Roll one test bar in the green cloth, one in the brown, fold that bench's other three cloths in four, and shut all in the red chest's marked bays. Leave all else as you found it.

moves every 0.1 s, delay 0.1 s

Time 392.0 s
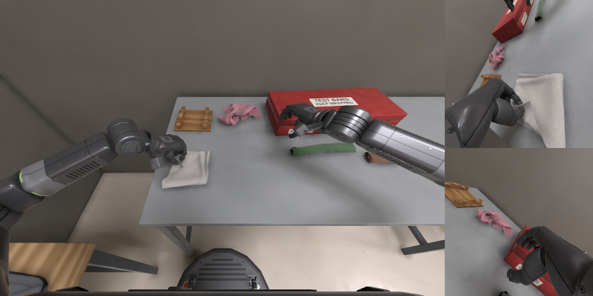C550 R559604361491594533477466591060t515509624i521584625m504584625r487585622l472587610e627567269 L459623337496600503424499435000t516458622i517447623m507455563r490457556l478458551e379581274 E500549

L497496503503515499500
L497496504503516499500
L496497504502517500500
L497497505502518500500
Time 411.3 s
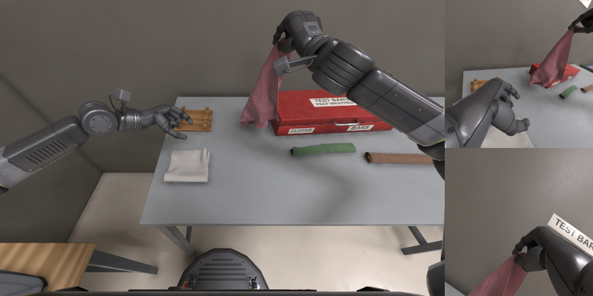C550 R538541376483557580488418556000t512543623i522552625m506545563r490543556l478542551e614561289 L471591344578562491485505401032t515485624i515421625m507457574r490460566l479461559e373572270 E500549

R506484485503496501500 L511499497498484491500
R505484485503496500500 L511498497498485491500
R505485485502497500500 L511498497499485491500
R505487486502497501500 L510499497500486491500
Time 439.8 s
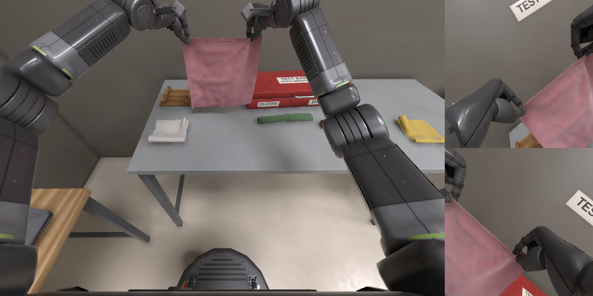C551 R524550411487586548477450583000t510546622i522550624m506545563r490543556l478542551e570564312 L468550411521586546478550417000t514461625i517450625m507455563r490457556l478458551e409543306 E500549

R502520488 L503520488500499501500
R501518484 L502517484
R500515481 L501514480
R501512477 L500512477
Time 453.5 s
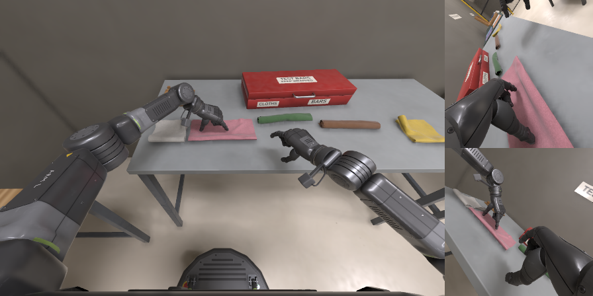C550 R548611340476585547460447575051t515502625i515592626m506544574r490540566l479539560e621599244 L490630384501598521400501498071t515512623i515395624m506457574r490460566l479461560e427574310 E500549

R499502492 Le500498501
R499500497501500500500
R499499499 Lt501500500
hold
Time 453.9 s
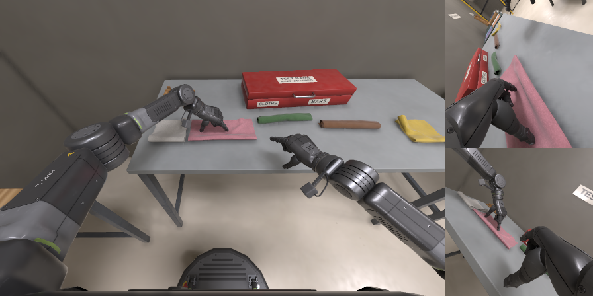C550 R547612337474584548460445574063t515494625i515599626m506544574r490540566l479539560e622598239 L490631384500598521400501498072t514512623i515395624m506457574r490460566l479461560e428574310 E500549

L499500499t502500500
hold
R498500500
hold
hold
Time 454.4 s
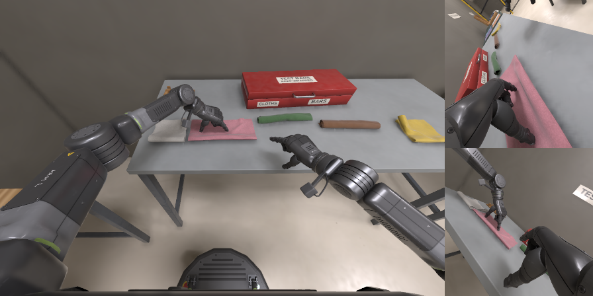C550 R547612337474584548460445574063t515494625i515599626m506544574r490540566l479539560e622598239 L490631384500598521400501498072t514513623i515395624m506457574r490460566l479461560e428574310 E500549

hold
L499501499
L499503499t502500500
L500503496500499500500
L501502492499497500500t503499500i501499500
L502502487498496499500
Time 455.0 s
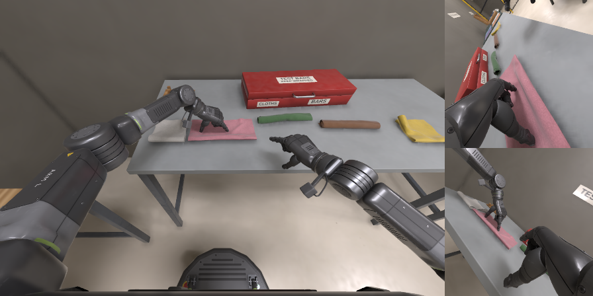C550 R547612337474584548460445574063t515494625i515599626m506544574r490540566l479539560e622598239 L490631383499598521400500497073t514514622i514394624m506457574r490460566l479461560e427574310 E500549

L504502483498495499500t503498500
L505502480498493499500
L505502481498492499500t503497500
L505502483497491499500t505497501i501501500
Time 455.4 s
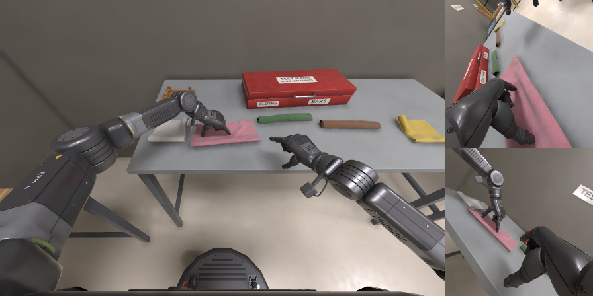C550 R547612337474584548460445574063t515494625i515599626m506544574r490540566l479539560e622598239 L492631377498598519401501488072t514512622i515394623m506457574r490460566l479461560e421574308 E500549

L505502484497490499500t506496501
L504502485497489499500t506497501
L504502486497487499500e491494498
L504503486497485499500t503497501i501497499e492493499
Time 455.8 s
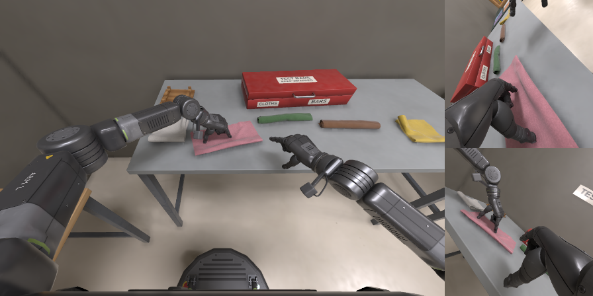C550 R547612337474584548460445574063t515494625i515599626m506544574r490540566l479539560e622598239 L494631371497599515404501472069t518511622i515397625m506457574r490460566l479461560e416573307 E500549

L504503486498485499500i501496499
L504503486498484499500i501495498
L504503487497484498500
L504503488497483498500
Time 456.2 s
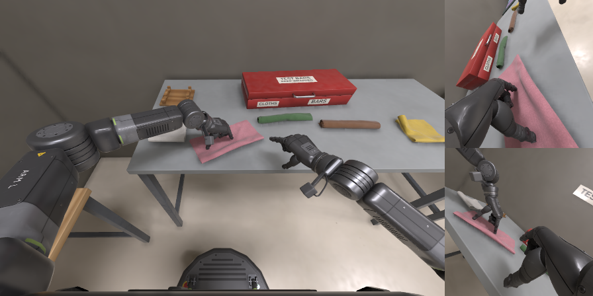C550 R547612337474584548460445574063t515494625i515599626m506544574r490540566l479539560e622598239 L496631365495599511413501451070t518511622i516395624m506457574r490460566l479461560e414570307 E500549

L503503489498483499500t503498500
L503503489499482499500
L504503490499482498500i500496498
L504502490499481498500t500498501
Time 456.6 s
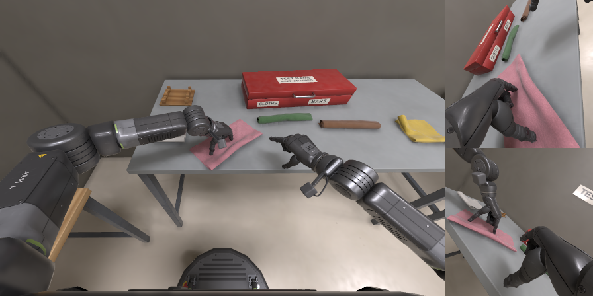C550 R547612337474584548460445574063t515494625i515599626m506544574r490540566l479539560e622598239 L498631361494600507428501431070t518510622i516395624m506457574r490460566l479461560e413571307 E500549

L503502491499481498500e505506500
L502502492499482498500t500498501
L502502492499483498500t502498500
L502502493500484499500t504498500
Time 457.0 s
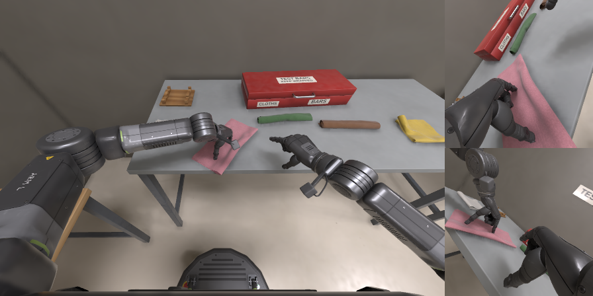C550 R547612337474584548460445574063t515494625i515599626m506544574r490540566l479539560e622598239 L500631358496600504449501414069t516510623i516395624m506457574r490460566l479461560e415574307 E500549

L502502493500483499500t503498500
L502502493499483498500t501498500
L502502494499482498500t502499500
L501502494500483498500t500499500
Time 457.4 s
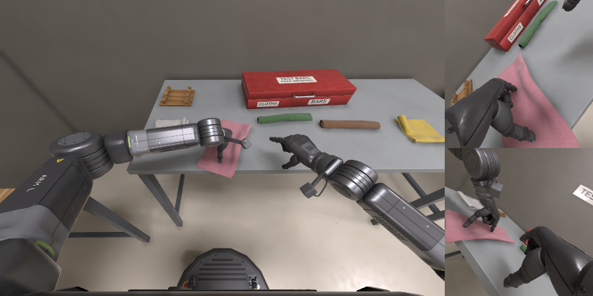C550 R547612337474584548460445574063t515494625i515599626m506544574r490540566l479539560e622598239 L501631356497600502471501404069t517509622i516395624m506457574r490460566l479461560e419577307 E500549

L501502494500484498500t502499501i499497498e510505501
L500502495500485498500t500499501
L500502496500488499500t503499501
L500502496500491499500t502499500
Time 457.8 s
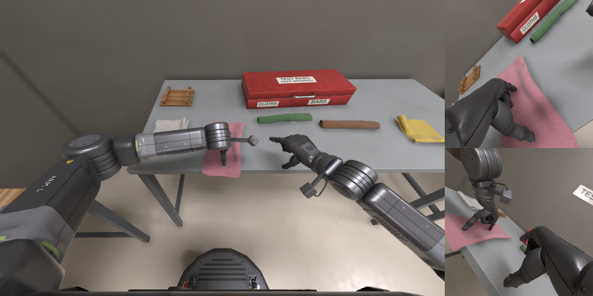C550 R547612337474584548460445574063t515494625i515599626m506544574r490540566l479539560e622599239 L502631354500600501494501400069t516510622i515395624m506457574r490460566l479461560e423579307 E500549

L500502497500494500500
Li500496498
L500502499501499500500t503499501i500496498
Lt500498501i500495498
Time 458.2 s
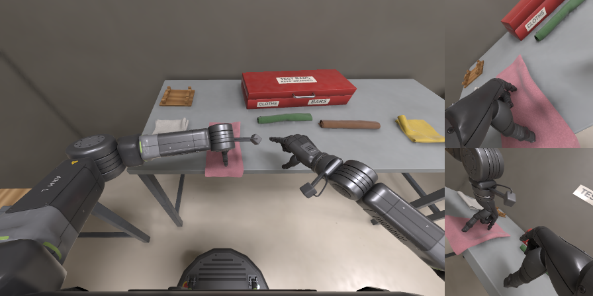C550 R547612337474584548460445574063t515494625i515599626m506544574r490540566l479539560e622599239 L502631353500600501500501400070t517510622i515395624m506457574r490460566l479461560e425580308 E500549

Lt503498501
Lt502498500i500495497
Li500499500
Li500502501
L499500498
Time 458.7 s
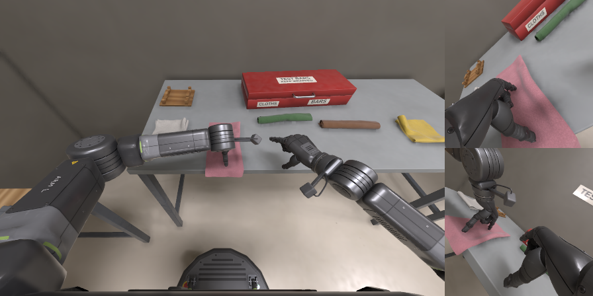C550 R547612337474584548460445574063t515494625i515599626m506544574r490540566l479539560e622599239 L502631353500600501501501400071t517510622i515392623m506457574r490460566l479461560e425580308 E500549

L499494498502501500500t499498501
L498488497503502500500t502499501
L497483496504503500500t497501501
R497499498t500498500i500501500 L495483493506505499500t497503500
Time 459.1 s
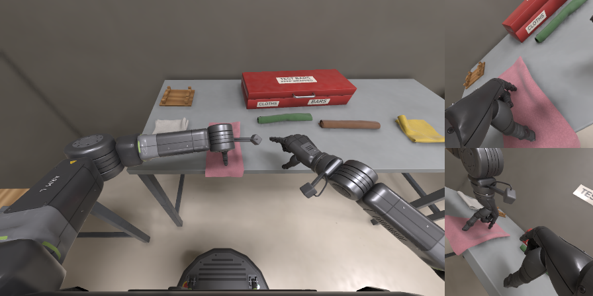C550 R547612337474584548460445574063t515494625i515599626m506544574r490540566l479539560e622599239 L502629352500600503499503400068t518508623i515394624m506457574r490460566l479461560e424580307 E500549

R494500496 L492486487507506499500t499504500
R490502494t500497499i500503499 L490490478508507499500e479496495
R485504491 L488492470509508499500t500501500
R481505489501500501500t500497499i500504498 L486494466510509499500
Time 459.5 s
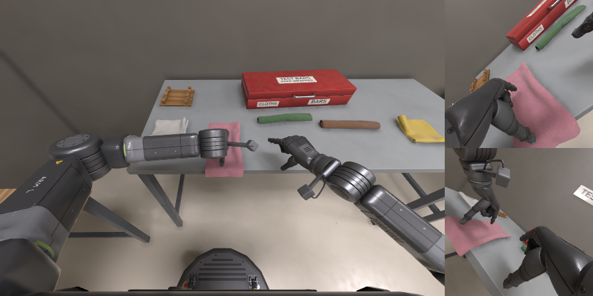C550 R545612336474584548460445574065t515492624i515600626m506544574r490540566l479539560e620601239 L499623347501599513490513401072t516512623i515394624m506457574r490460566l479461560e417578306 E500549

R479506488 L485496467510509498500
R479509487501500500500 L485499471511509498500
R479510488501500500500 L486502477511509497500
R479513489502500501500 L486506481510508497500e474506480
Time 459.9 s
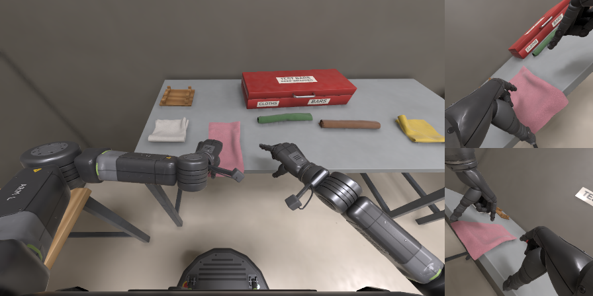C550 R537615331473583549461444573068t515489623i515600626m506544574r490540566l479539560e614609236 L493621334506596529478529407072t516512623i515394624m506457574r490460566l479461560e405580300 E500549

R479516489502500501500 L486510483511508496500e474506478
R479518490503500501500 L487512486511508496500
R479519492503500502500 L488514488512507495500
R480520495504500503500 L490515492513507494500i500501500
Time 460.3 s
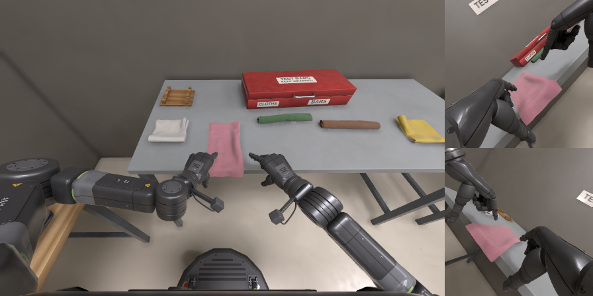C550 R528622326472581552462441571068t515489623i515599626m506544574r490540566l479539560e604618230 L488625327516589543469546417072t516512623i515394624m506457574r490460566l479461560e394583291 E500549

R483522498506500504500 L493517495514506494500
R485522499509500504500 L495518497515505493500t499497501i500503501
R486519500510500505500 L497517498515505492500t499499500i500501500
R488515501512500507500t500505502i500501500 L498513500516504492500t500497501i500504501e500514487
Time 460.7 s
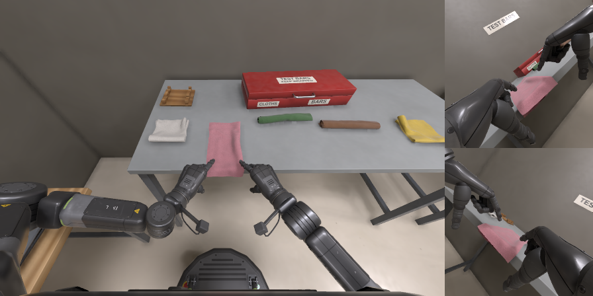C550 R520631325468574559465433565068t515489623i515599626m506544574r490540566l479539560e593624221 L485632325528576558467565431070t515511623i515396624m506457574r490460566l479461560e387590280 E500549

R491509505514500508500t500510502i500497501m500500499r500500499l500500499 L501508503516502492500t500497501i500503501
R494505508515500508500t500507501i500499500m499500500r500501500 L505504508516500492500t500493501i500506501
R495503511514500507500t500503500i500498500m499500500r500501500 L507502512514500493500t500492502i500510502m500500499
R495502512512500506500t500505500i500496499m500500501 L508501512512500494500t500501500i500501500m499500500
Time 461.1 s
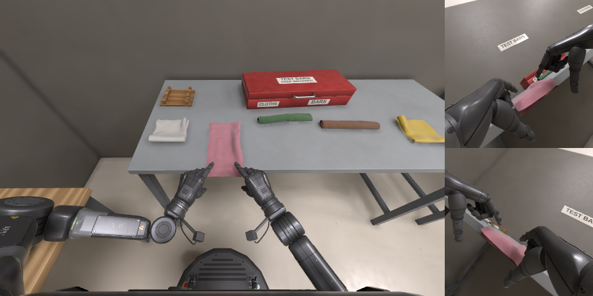C550 R516635328461556573473417550060t515496625i515597626m506544574r490540566l478539559e580628214 L486635327538557573474582450063t515507625i515401625m506457574r490460566l479461560e389596276 E500549

R495500512509500505500t500503501i500499500m501500500 L506500512509500495500t500498499i500503499
R496499510505500504500t500494499i500507498r500499500l500500501 L505500510506500497500t500494499i500506499
R497498507504500503500t500497499i500503499 L504498508504500498500t500491499i500504499m501500500
R498498505t500505499i500494499 L503497505502500499500t500490499i500505500m501500500
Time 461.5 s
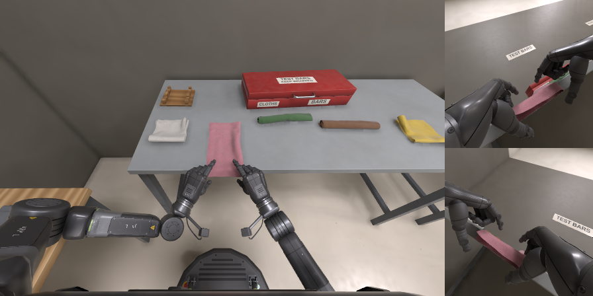C550 R513635332457543580480410538057t515498626i515596626m506544574r490541566l478539559e573630216 L489635332542543580480590462054t515501625i515408625m505457574r490460566l479461560e394601277 E500549

R500497502t500509500i500489500 L501497502t500496500i500507500
R500497500t500508499i500490499 L500497500t501486500i501519499m500500498r500500498l500499498
R501496499t500509500i500496500 L500496499t500497500i500503500m499500500r500500501l501500500
R501496499t500509500i500495500 L500496498t500497500i500502500m500500501r500500501l500500501
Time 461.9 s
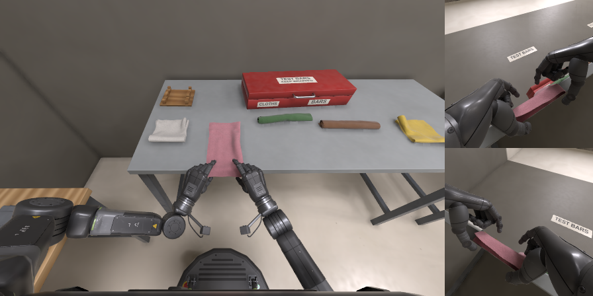C550 R513634333457541580481409536046t515505625i515587625m507544574r490540566l478539560e572631217 L489634333542541581481591464038t515491624i515420625m506457574r490460565l479461559e395601277 E500549

R501497498t500503500i500494500 L500497498t499500500i500501500m500500501l500500501
R501497498t500505500i500495500 L500497499t500490499i500514499m500500499r500500499l500500499
R501497499t500502500i500495500 L500497499t500498500i499502500m500499500r500499500l501500500
R501496499499500499500t500506500i500495500 L500496498499500501500t500496500i499502500m500500501r500500501
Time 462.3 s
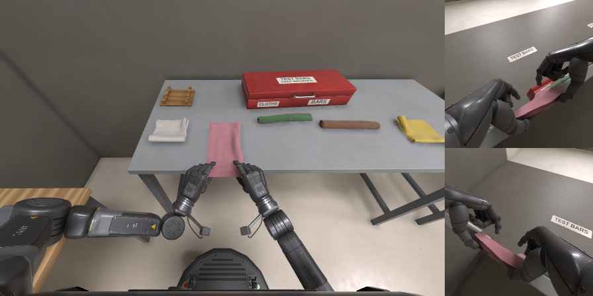C550 R513633332457541580481409536035t515512625i515580625m507544574r490540566l478539560e572630216 L489633332542541581481591464029t515485624i516426625m506457574r490460566l478461560e394601277 E500549

R500496498497500498500t500504500i500495500 L500496498497500501500t500497500m500500501r500500501e497495502
R500497498t500507500i500495500 L500496498497500501500t500496500i500504500
R501498498498500499500t500504500i500495500 L500497499498500501500t500496500
R501498499t500505500i500495500 Lt500496500
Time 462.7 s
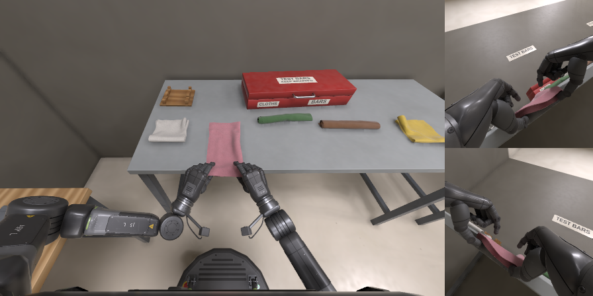C550 R513632331457544579479410538026t515518625i515574625m507544574r490540566l478539560e574630216 L489631331542544580480590461023t515480624i515428625m506457574r490460566l479461560e393599278 E500549

R500498500499500500500t500502500i500498500 L500499500499500501500t500492499i501507499m500500499r500500499l500500499
Rt501513497i501489497m500500498r500501499l501500498 Lt499500500i500500501m500499500l499500500
Rt500503499i500498499m499500500r500501500l501500500 L500499501500500500500t500496499i500504499m500499500
Rt501510498i501491498m500500499r500500499l501500499 Lt500501501i499498501m500500501
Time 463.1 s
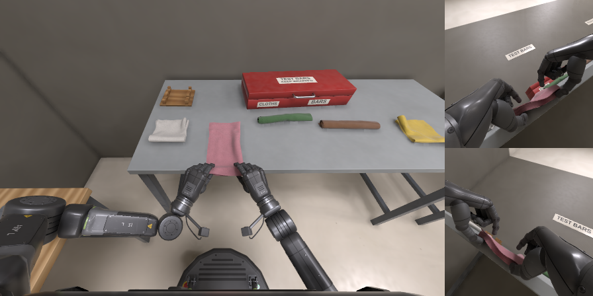C550 R513631331458545579479411540012t516528624i516565624m507544573r490540565l479539559e575630216 L489631331541546579479589460016t515475624i515432625m506456574r490460566l478461560e392598277 E500549

Rt499496501i499505502m500500501r500500501l500500501 Li500499500r500500501l501500500
Rm500500501 L501500500
R501500502 L501500501
L501501502
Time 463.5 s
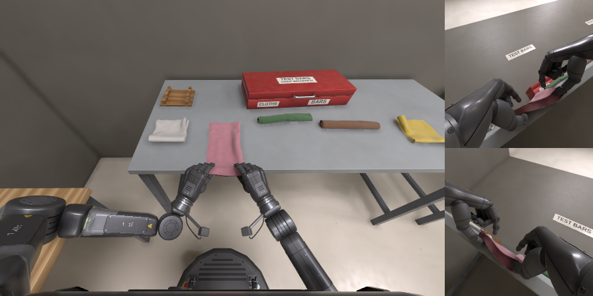C550 R513631331458545579479411540014t515527624i515568625m506544574r490540566l479539560e575630216 L489631331541545579479589460017t515475625i515431625m506456575r490460566l479461560e393598277 E500549

R501500501
hold
hold
R503499495t500499500i500501500 L500499500t500497499i499501500
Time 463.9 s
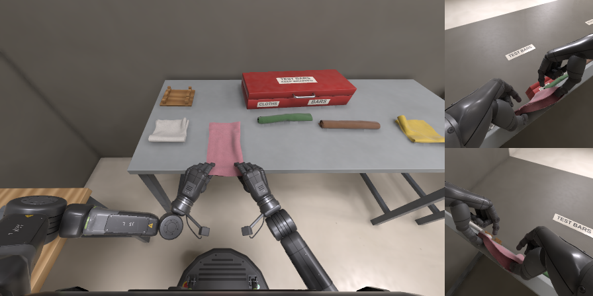C550 R513631331458545579479411540017t515525624i515569626m506544574r490540566l479539560e575630216 L489631331541545579479589460017t515476625i515431625m506456575r490460566l479461560e393599278 E500549

R506498489499500499500t500498500i500502500 L500499500499500500500t500493499i499504500
R508497486t500492500i500507500 L499499500t500494500i500504500
R507498487499500500500t500498500i500502500 L499499500499500501500i501507500
R503503494t500494500i500505500 Lt500497500
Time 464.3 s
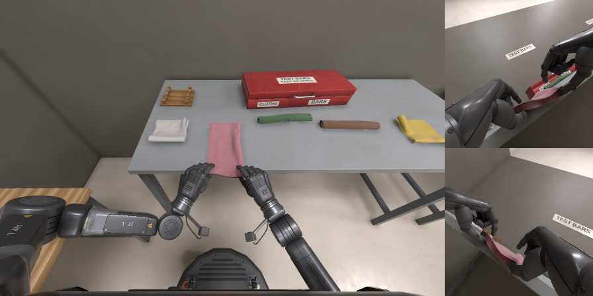C550 R516631327458546578478411541024t515520624i515574626m506544574r490540566l479539560e577628212 L489631331541546579479589459009t515470624i515435625m506457575r490460566l479461560e392598277 E500549

R500508501501500501500t500498500i499501500 L499499501t500496500i500505500
R498510505502500501500t500493500i499507500 Lt500496500i500505500
R496510507502500501500t500499500i500501500 L499499501t500496500i500505500
R495506509502499501500t500494500i500506500 Lt500495500i501505500
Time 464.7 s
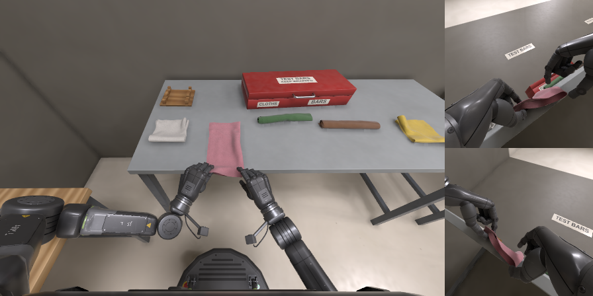C550 R516634327458545579479410539031t515516624i515578626m506544574r490540566l479539560e576628211 L488631331541547578478588459002t515466624i516441626m506457575r490460566l479461560e392598277 E500549

R495503512503499501500t500499500i500501500 Lt500495500i501505500
R495501514503500502500t500493500i500507500 Lt500495500i501506500
R494501515t500498500i500502500 Lt500494500i500507499
R495501513501500501500t500493500i500506499 Lt500493499i501507498
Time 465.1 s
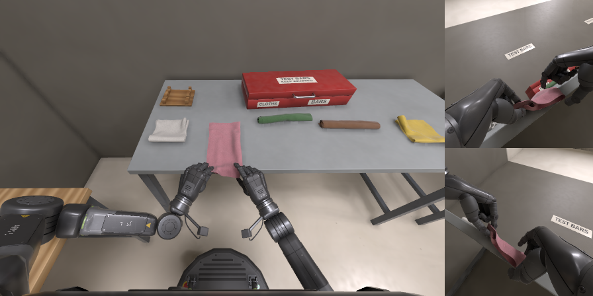C550 R513635332456540580481408535038t515511624i515583626m506544574r490540566l479539560e573630215 L488631331541547578478588459000t515462625i516445626m506457575r490460566l479461560e392598277 E500549

R497500509t500497500i500503499 Lt500492499i501507498
R499498504501500500500t500496500i500504500 L501498501t501493498m500500499
R501497500t500501500i500498500 L501496502t502487495i503514495m500500497r500500498l500500498
R502496497t501507500i501493500m500500499r500500499l500500499 L500495502t503481492i504521492r500500497l500500497
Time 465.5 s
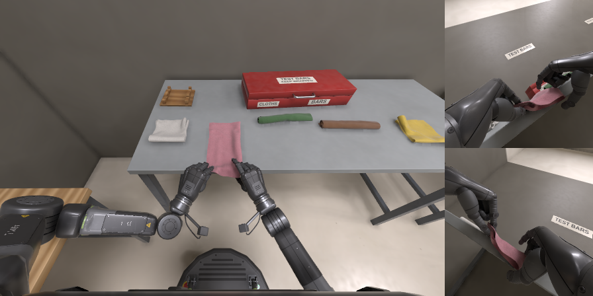C550 R512635335456539581481408534044t515507624i515587625m506544574r490540566l479539560e571631219 L488630331541547578478588459000t514461626i516445627m506456574r490460566l479461560e392598277 E500549

R502495496t500502500i500498500m500500501r500500499 L500495502t502479492i503522491m500500497r500500497l501500497
R502495497t500504500i500497500m500500501r500499500 Lm500500497r500500497l501499497
R502496498t500503500i500495500m500500499r500499500 Lm500500497r500500497
R502496499499500500500t500501500i500498500m500500499r500500501l500500501 Lm500500497r500500497l500500498
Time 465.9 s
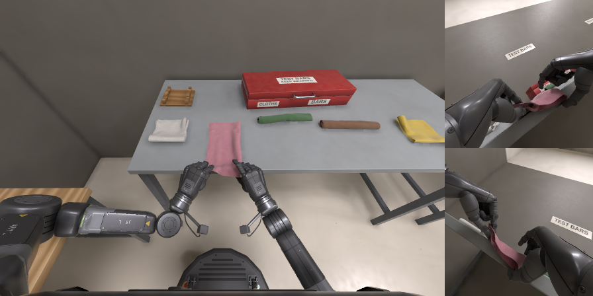C550 R513633333456539581481408534037t515511624i515582625m506544575r490540566l478539559e572631218 L488629332541547578478588459000t515461625i518446626m506456570r490460562l479460556e391597277 E500549

R502496499498500499500t500503500i500495500 Lm500500497r500500497l500500498
R502496498497500499500t500504500i500495500m500500501 Lm500500497l500500498
R502496497497500499500t500506500 Lm500500497r500499497l500499498
R501496498497500498500t500510500i500495500 Lm500500497l500499498
